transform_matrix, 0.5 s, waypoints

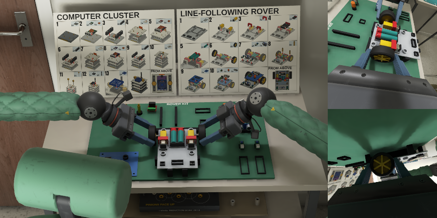R 685 -159 53, -16 80 -58, -98 -20 1, 63. L 652 3 53, 15 -80 -58, -98 -19 0, 63. Camera -556 -355 1190, 75 19 -64, 21 -98 -4
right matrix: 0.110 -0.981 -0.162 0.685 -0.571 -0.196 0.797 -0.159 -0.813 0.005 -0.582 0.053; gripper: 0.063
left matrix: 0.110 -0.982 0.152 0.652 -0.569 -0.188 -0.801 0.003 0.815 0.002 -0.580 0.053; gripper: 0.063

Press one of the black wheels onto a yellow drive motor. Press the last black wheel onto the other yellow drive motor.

right matrix: 0.115 -0.979 -0.170 0.681 -0.573 -0.205 0.793 -0.142 -0.811 0.006 -0.585 0.053; gripper: 0.053
left matrix: 0.114 -0.980 0.160 0.655 -0.560 -0.197 -0.805 -0.015 0.821 0.002 -0.571 0.053; gripper: 0.053
